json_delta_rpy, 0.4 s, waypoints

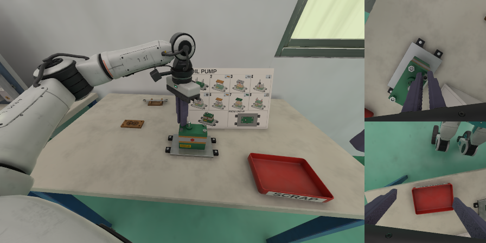R 401 -259 273, 0 1 -100, 0 100 1, 128. L 502 191 125, 0 0 -100, 51 86 0, 12. Base. Head 24 38. Camera 150 35 429, 72 32 -62, 40 -92 0

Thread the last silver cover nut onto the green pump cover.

{"right": {"position": {"x": -0.4, "y": 0.1, "z": -0.5}, "rotation": {"roll": -0.4, "pitch": -0.2, "yaw": 0.0}}, "left": {"position": {"x": 0.4, "y": -0.9, "z": 5.0}, "rotation": {"roll": -0.1, "pitch": -0.1, "yaw": 0.1}, "grip": 0.21}, "base": {"forward": -0.4, "left": -0.1, "turn_left": 0.0}, "head": {"pan": -0.1, "tilt": -0.1}}
